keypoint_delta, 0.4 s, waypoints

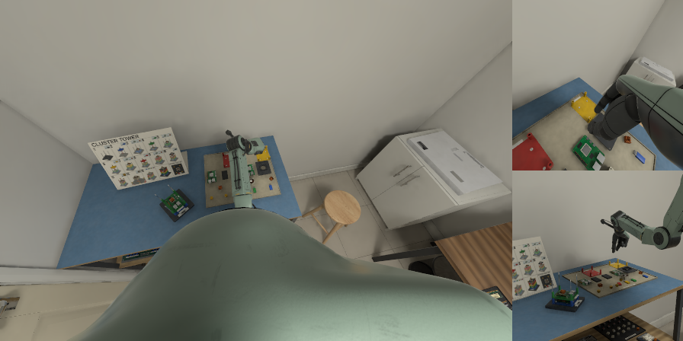R -24 790 627, -15 96 24, 86 0 51, 12, tips 19 35 149, 20 78 150, 8 52 89, -13 48 80. Base. Camera 941, 0 85 53, 100 0 0

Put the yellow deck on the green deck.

R529514524516501516532500498t500500500i500500500m500500500r500500500 B500500500
